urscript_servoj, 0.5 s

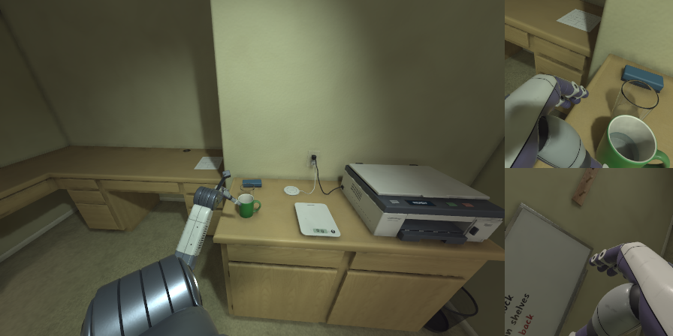R joints 35 132 18 111 -100 93 -23, 344 -490 688, 95 -26 -17, -29 -92 -25, 96, tips 15 -12 123, 21 106 124, 4 106 125, -13 107 122, -28 104 102. L joints -5 25 50 118 16 -76 71, 413 633 132, 72 0 -69, 0 -100 0, 96, tips 15 12 123, 21 -106 124, 4 -106 125, -13 -107 122, -28 -104 102. Torso joints 701. Base. Head 53 27. Camera 105 73 603, 54 71 -45, 80 -61 0
servoj([0.6110, 2.3023, 0.3110, 1.9417, -1.7529, 1.6248, -0.4064]) # right
rq_move(0) # right
set_thumb([0.015, -0.012, 0.123]) # right
set_index([0.021, 0.106, 0.124]) # right
set_middle([0.004, 0.106, 0.125]) # right
set_ring([-0.013, 0.107, 0.122]) # right
set_little([-0.028, 0.104, 0.102]) # right
servoj([-0.0957, 0.4421, 0.8679, 2.0605, 0.2768, -1.3246, 1.2321]) # left
rq_move(0) # left
set_thumb([0.015, 0.012, 0.123]) # left
set_index([0.021, -0.106, 0.124]) # left
set_middle([0.004, -0.106, 0.125]) # left
set_ring([-0.013, -0.107, 0.122]) # left
set_little([-0.028, -0.104, 0.102]) # left
set_torso([0.701])
set_base([0.000, 0.000, 0.0000])
set_head([0.9207, 0.4687])

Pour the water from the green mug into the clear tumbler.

servoj([0.6108, 2.3029, 0.3117, 1.9402, -1.7522, 1.6248, -0.4074]) # right
servoj([-0.0178, 0.3815, 0.7242, 1.9011, 0.1359, -1.1627, 1.2667]) # left
set_head([0.9185, 0.4685])
